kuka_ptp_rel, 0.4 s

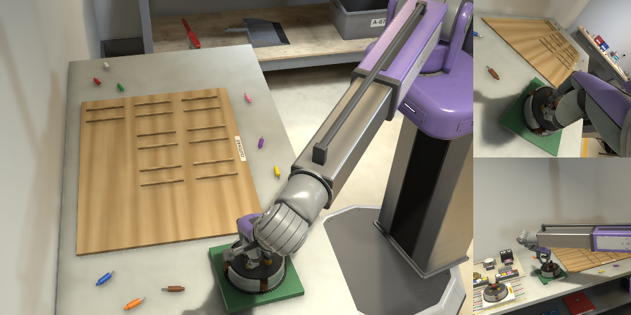R joints -33 86 257 -29 -110 128, 665 289 951, 0 -1 -100, -16 -99 0, 0, tips 16 34 122, 16 64 122, 7 33 70, -8 29 65, -17 31 56. Torso joints 705. Base. Camera 997 916 1847, -32 -67 -67, -90 43 0

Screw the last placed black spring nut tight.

PTP_REL {A1 -0.91, A2 -0.26, A3 -85.9, A4 -6.90, A5 25.55, A6 -36.94}
GRIP(2.5)
SET_thumb({thumb_x -0.2, thumb_y -3.3, thumb_z -0.4})
SET_index({index_x -0.1, index_y 3.1, index_z 0.1})
SET_ring({ring_x 0.4, ring_y 0.0, ring_z -0.9})
SET_little({little_x 0.9, little_y 0.0, little_z 0.5})
